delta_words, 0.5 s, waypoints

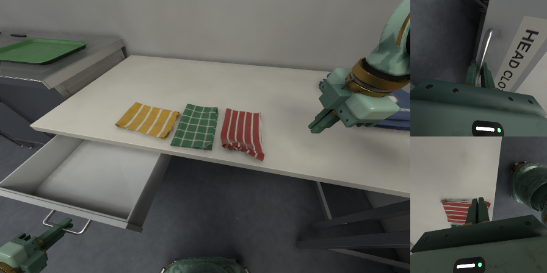R 275 243 234, -1 99 13, 1 13 -99, 2. L -441 515 63, 17 54 82, 11 -84 53, 12. Base. Head 0 50. Camera 1193, 0 77 64, 100 0 0

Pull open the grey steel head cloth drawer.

R right 0 open 4 L left 4 up 2 near 14 tipleft 1 close 11 B500500500
